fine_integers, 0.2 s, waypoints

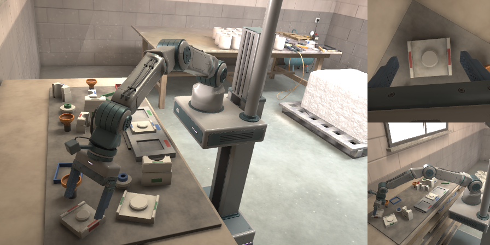R 654 523 74, 36 23 -90, 53 -85 0, 102. Base. Camera 698 1132 614, -38 -81 -45, -92 38 10
65390,52253,7394,-28352,-8189,-6418,10228,0,0,0

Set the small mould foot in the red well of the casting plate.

65435,52184,5374,-28392,-8191,-6278,10228,1,0,-3
